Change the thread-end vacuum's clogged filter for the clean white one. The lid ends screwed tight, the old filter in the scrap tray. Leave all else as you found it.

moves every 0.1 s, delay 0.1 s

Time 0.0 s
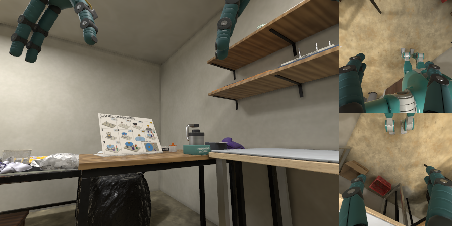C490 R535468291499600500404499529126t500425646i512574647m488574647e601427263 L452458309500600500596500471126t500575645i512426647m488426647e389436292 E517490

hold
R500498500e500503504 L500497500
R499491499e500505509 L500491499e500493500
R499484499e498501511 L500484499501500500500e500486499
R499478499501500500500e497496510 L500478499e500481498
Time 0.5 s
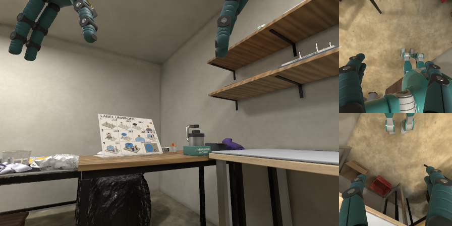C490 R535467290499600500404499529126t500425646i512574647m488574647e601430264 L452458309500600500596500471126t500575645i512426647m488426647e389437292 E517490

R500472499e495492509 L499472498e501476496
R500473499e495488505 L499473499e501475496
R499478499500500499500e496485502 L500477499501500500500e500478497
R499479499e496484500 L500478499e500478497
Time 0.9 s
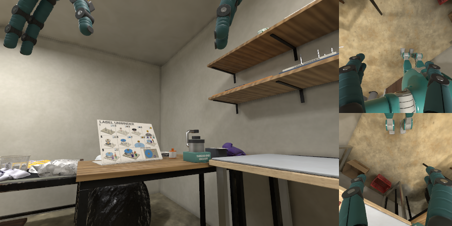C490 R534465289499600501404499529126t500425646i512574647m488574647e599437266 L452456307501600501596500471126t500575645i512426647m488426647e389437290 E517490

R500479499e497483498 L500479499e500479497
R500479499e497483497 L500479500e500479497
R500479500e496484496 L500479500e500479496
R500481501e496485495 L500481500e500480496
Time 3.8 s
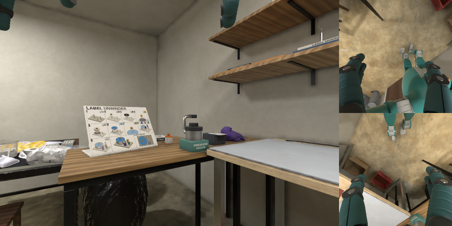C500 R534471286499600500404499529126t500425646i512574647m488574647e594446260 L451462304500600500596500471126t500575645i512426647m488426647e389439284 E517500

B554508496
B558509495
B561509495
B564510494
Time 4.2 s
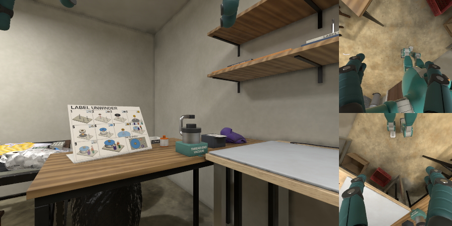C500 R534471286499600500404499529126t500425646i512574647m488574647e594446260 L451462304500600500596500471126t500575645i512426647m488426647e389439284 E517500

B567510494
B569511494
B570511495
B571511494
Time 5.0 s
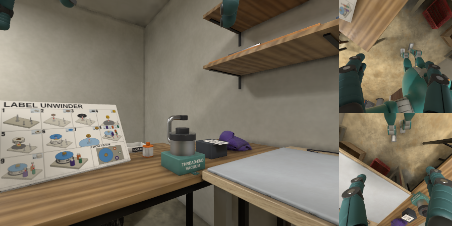C500 R534471286499600500404499529126t500425646i512574647m488574647e594446260 L451462304500600500596500471126t500575645i512426647m488426647e388439283 E517500

B571511494
B570510494
B568510494
B565510495
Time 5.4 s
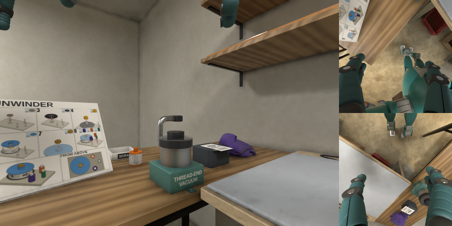C500 R534471286499600500404499529126t500425646i512574647m488574647e594446260 L451462304500600500596500471126t500575645i512426647m488426647e389439283 E517500

B562510495
B559509495
B556509495
B553508496
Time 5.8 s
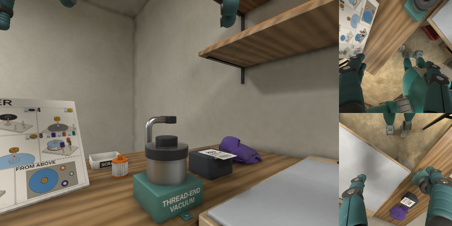C500 R534471286499600500404499529126t500425646i512574647m488574647e594446260 L451462304500600500596500471126t500575645i512426647m488426647e389439283 E517500

B549507496
B544507496
B539506497
B535505497
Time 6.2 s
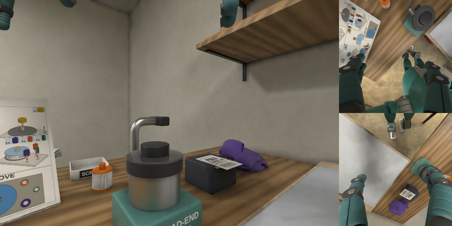C500 R534471286499600499404499529126t500425646i512574647m488574647e594446259 L451462304500600500596500471126t500575645i512426647m488426647e388439283 E517500

B530505497
B524504498
B519503499
B513502499
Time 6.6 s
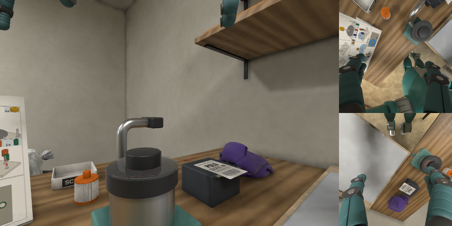C500 R534471286499600499404499529126t500425646i512574647m488574647e594446259 L451462304500600500596500471126t500575645i512426647m488426647e388439283 E517500

B508501499
hold
hold
hold
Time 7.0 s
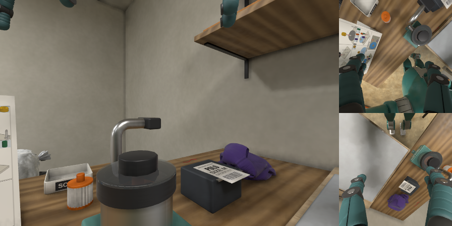C500 R534471286499600500404499529126t500425646i512574647m488574647e594446260 L451462304500600500596500471126t500575645i512426647m488426647e388439283 E517500

hold
hold
R497502502500505500500e500494497 L498505501t500498500i500502500m500502500
R494504503500511500500e499486494 L495511501t500490500i500510500m500510500
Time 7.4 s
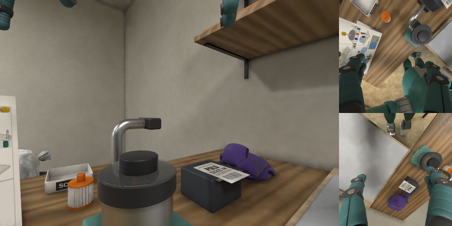C500 R534471286499600500404499529126t500425646i512574647m488574647e594446260 L451462304500600500596500471126t500575645i512426647m488426647e389439283 E517500

R488507506500520500500e495477492 L491520501t500488500i500512500m500512500
R482511509501530500500e489475494 L487530503t500489500i500511500m500511500
R476514512501539499500e483479499 L483539505t500492500i500511500m500511500
R472517513501546500500e477487506 L480546505t500494500i500511500m500511500
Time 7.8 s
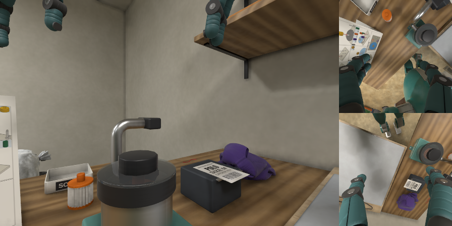C500 R528474288499600500417500556126t500425646i512574647m488574647e592437257 L448470305500600500596500471108t500563646i512438647m488438647e384443280 E517500

R470519514501550500500e475492509 L479550505t500495500i500511500m500511500
R470518515501550500500 L479547504t500494500i500511500m500511500
R470520515501550500500 L482542504500500501500t500493500i500511500m500511500
R470518515502551500500 L486533504t500492500i500511500m500511500
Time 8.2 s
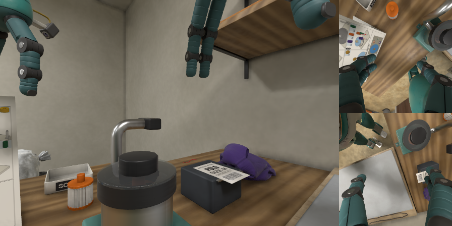C500 R516482294500600499475501597126t500425646i512574647m488574647e580433261 L439491307500600500596500471087t500556646i512451647m488451647e374448271 E517500

R470518515502551501500 L490523502t500491500i500512500m500512500
R470519514501551501500 L494514501t500491500i500512500m500512500
R470518514501550501500 L497506500t500491500i500512500m500512500
R471518514502548500500 L499501500t500492500i500512500m500512500
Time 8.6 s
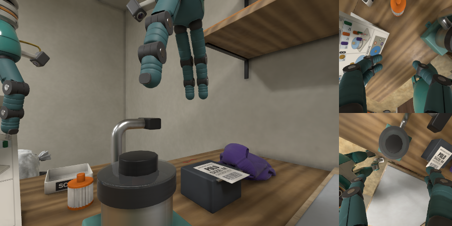C500 R502490300500600499549501587126t500425646i512574647m488574647e567433265 L434502308500600500596500471063t500545646i512465647m488465647e372450267 E517500

R475516512502543500500 Lt500489500i500511500m500511500
R480512510501535501500 Lt500488500i500506500m500506500
R487508507501524501500e484500501 Lt500487499i500504499m500504499
R492505504501515500500e489498499 Lt500494499
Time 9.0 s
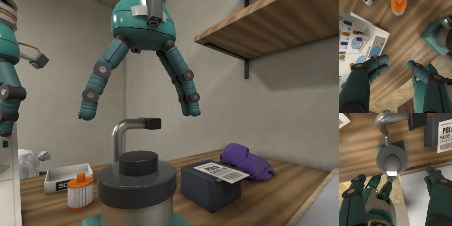C500 R491497305500600499592500540126t500425646i512574647m488574647e554434268 L434503308500600500596500471038t500533646i512478647m488478647e371450267 E517500

R496502502501507500500 L500500500t500494498i500506498m500506498
Lt500497500i500501500m500501500
Lt500496501i500499501m500499501
Lt500499501i500498501m500498501
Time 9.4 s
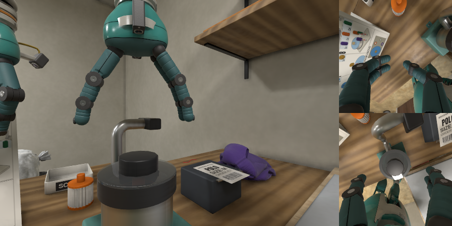C500 R488499307500600500596500527126t500425646i512574647m488574647e551434268 L434503308500600500596500471026t500525645i512482646m488482646e371450267 E517500

R500501500t500502500i500499500m500499500 Lt500494498i500505499m500505499
R500504499500502500500t500505502i500497501m500497501 Lt500498500i500499500m500499500
R500509499500504500500t500502500i500498500m500498500 Li500499500m500499500
R500517499500505500500t500504501i500496501m500496501 Lt500501501
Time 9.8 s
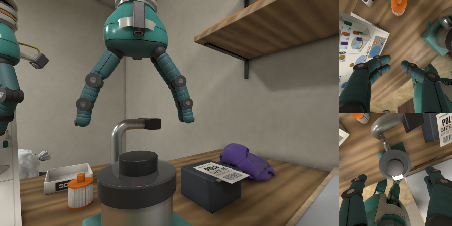C500 R488500306500600500597500526126t500427646i512573647m488573647e551434268 L434503308500600500596500471021t500520645i512482646m488482646e371450267 E517500

R500524499500507500500t500498499i500501499m500501499
R500530500500508500500t500498499i500501499m500501499
R499532500500507500500t500502499i500498499m500498499
R500527500t500511500i500488500m500488500e499509504
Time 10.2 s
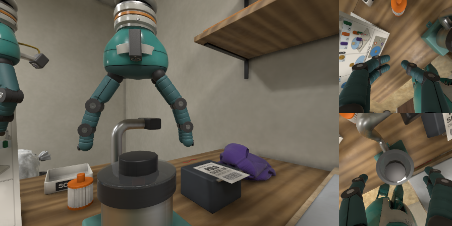C500 R488509306500600500599500516126t500428646i512571647m488571647e551438270 L434503308500600500596500471024t500521646i512480646m488480646e371450267 E517500

R500521499t500512500i500488500m500488500e499507503
R500513499t500510500i500489500m500489500e500505502
R500507500t500503500i500495500m500495500e500501500
Rt500504502i500493501m500494501e500502501
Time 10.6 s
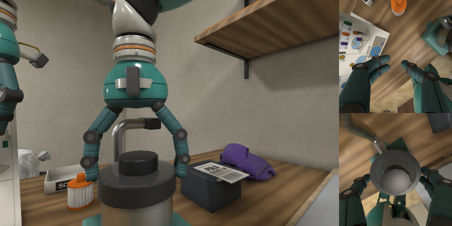C500 R488519306500600500599500513105t500438646i512561646m488560647e551441271 L434502308500600500596500471024t500521646i512480646m488480646e371450267 E517500

Rt500515503i500486502m500487502
Rt500525503i500480502m500481502
hold
Rt500528499i500477500m500478500
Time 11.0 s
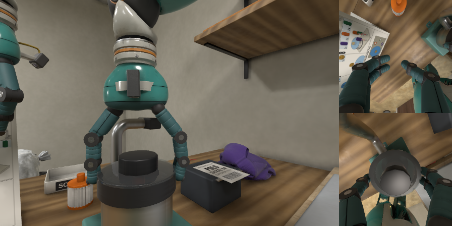C500 R488519306500600500599500513101t500439647i512558647m488557647e551442271 L434502308500600500596500471024t500521646i512480646m488480646e371450267 E517500

R499501501500497500500t500528499
R500501501500492500500i500476500
R499501501500481499500
R499500500500470499500
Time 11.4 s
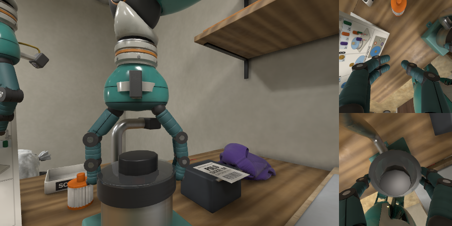C500 R488519306500600500598500521100t500439646i512557646m488557647e551442272 L434502308500600500596500471024t500521646i512480646m488480646e371450267 E517500

R499500500499459500500e502507503
R499501500499450499500
R499501500500445499500
R499501500499442499500e503510503
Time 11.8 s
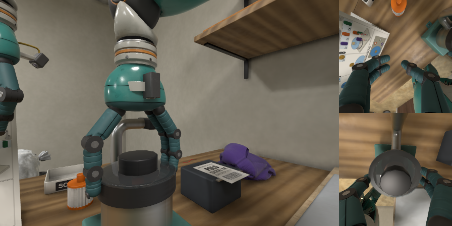C500 R488519306500600500567500575100t500439646i512558646m488557646e553445273 L434502308500600500596500471024t500521646i512480646m488480646e371450267 E517500

R498501499499441499500
R498501499499442499500
R498501499499442499500e502510503
R498501499499442499500
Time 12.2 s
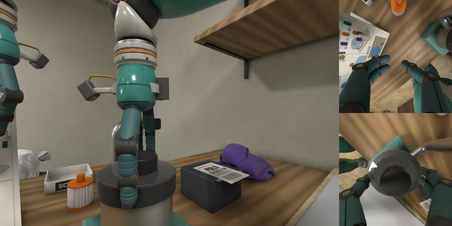C500 R488519306500600500486500599100t500439646i512557646m488557646e554450274 L434503308500600500596500471024t500521646i512480646m488480646e371450267 E517500

R498501498498442499500
R498501498498442499500e500508502
R498501498498442499500
R499501498498442498500
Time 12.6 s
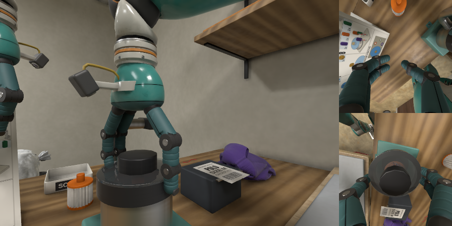C500 R488519306499600501416499554100t500439646i512557646m488557646e555454275 L434503308500600500596500471024t500521646i512480646m488480646e371450267 E517500

R499501497498442498500e498507502
R499501497498442497500
R499501497498442497500
R499501498498442497500e496505501
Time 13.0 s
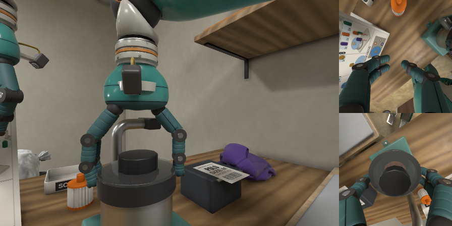C500 R488519306498600501405498470100t500439646i512557646m488556646e557457276 L434503308500600500596500471024t500521646i512480646m488480646e371450267 E517500

R499501498499442497500t500528501i500479501
R499501498500442497500
R499501498500442497500e496503501
R499501498501443497500
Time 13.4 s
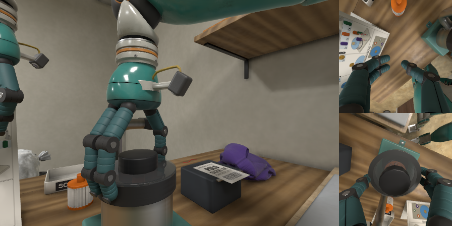C500 R488519306498600499461498408100t500438646i512556646m488556646e557460276 L434503308500600500596500471024t500521646i512480646m488480646e371450267 E517500

R499501498501447498500
R499502499501453499500
R499502499501466499500e499500500
R499502499501479499500
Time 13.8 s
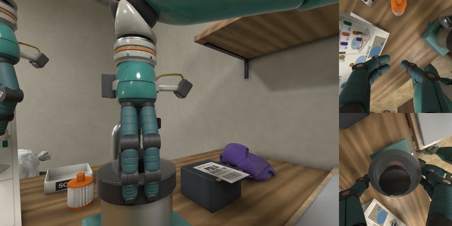C500 R488518306499600499533499406100t500438646i512557646m488556646e556462277 L434502308500600500596500471024t500521646i512480646m488480646e371450267 E517500

R499502499501490500500
R499502499501496500500
hold
hold
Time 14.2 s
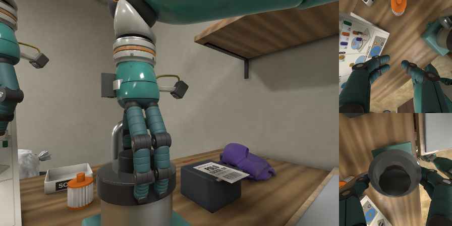C500 R488518306500600499546499411100t500438646i512557646m488556646e556462277 L434502308500600500596500471024t500521646i512480646m488480646e371450267 E517500

R500500500500500500500
hold
hold
hold
R499501499501497500500t500525501i500482501m500483501
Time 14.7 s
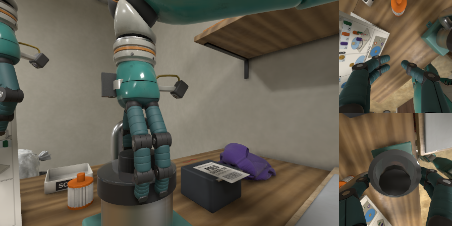C500 R488518306500600499546499411100t500438646i512557646m488556646e556462277 L434502308500600500596500471024t500521646i512480646m488480646e371450267 E517500

R499502499501495500500t500510501i500492501m500493501
Rt500499500i500501500m500501500
R499502499501500500500t500498500i500502500m500502500
R499501499501507501500t500498500i500503500m500503500
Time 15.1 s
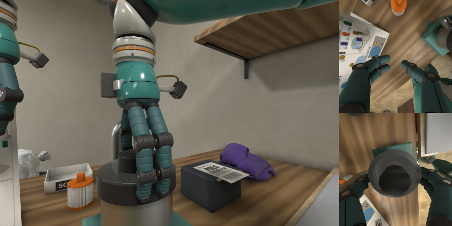C500 R488518306500600499550499413103t500437645i512557646m488557646e556462277 L434502308500600500596500471024t500521646i512480646m488480646e371450267 E517500

R500500500501515501500t500497500i500504500m500504500
R502500501500525500500t500492500i500510500m500511500
R503500501500535500500
R502500501501545500500t500497500e501494499
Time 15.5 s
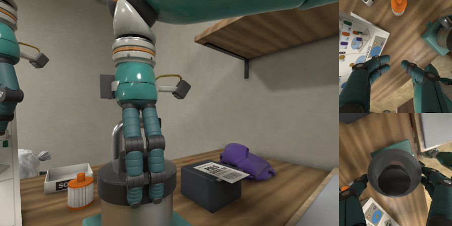C500 R488519306500600500529500404114t500432645i512563646m488563646e556462277 L434502308500600500596500471024t500521646i512480646m488480646e371450267 E517500

R501500501501552500500t500501500
R501500500501556501500
R501500500501557501500t500501500e501494499
R501500499501557500500
